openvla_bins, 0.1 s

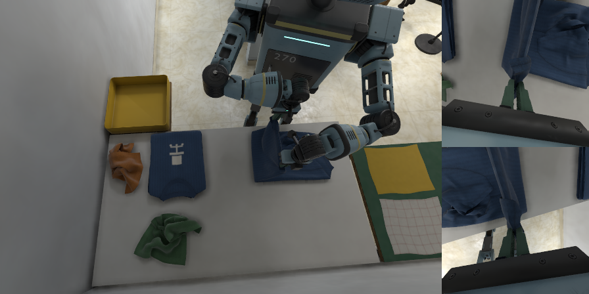R 252 -135 986, -17 34 92, -98 -1 -17, 6. L 266 73 910, -18 35 92, 98 2 18, 7. Base. Camera 1114, 1 -35 -94

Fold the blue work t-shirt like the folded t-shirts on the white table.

128 128 128 128 128 128 15 128 128 128 128 128 128 10 127 131 128
